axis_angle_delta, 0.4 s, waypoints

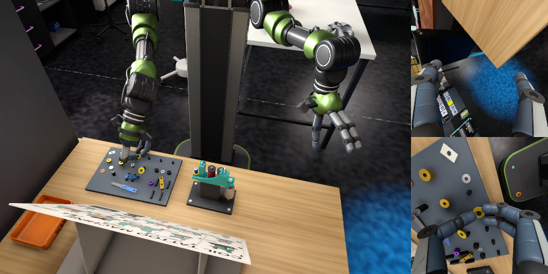R 449 -155 862, 3 -1 -100, -95 31 -3, 8, tips 0 -14 129, 12 12 131, -12 11 130. L 413 403 1008, 61 33 -72, -63 -34 -69, 126, tips 0 75 145, 12 -74 147, -12 -74 147. Base. Camera 952 165 1533, -68 -13 -72, -20 98 1

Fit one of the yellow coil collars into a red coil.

right position: 0.0 0.0 1.1; rotation: 0.46 -0.89 -0.03 0.9; gripper: 0.0; thumb: 0.0 0.2 -0.2; index: 0.0 -0.4 -0.2; middle: 0.0 -0.2 -0.1
left position: 0.0 0.1 0.0; rotation: 0.20 0.70 -0.68 0.2; index: 0.0 0.0 0.0; middle: 0.0 0.0 0.0
base: 0.0 0.0 0.0
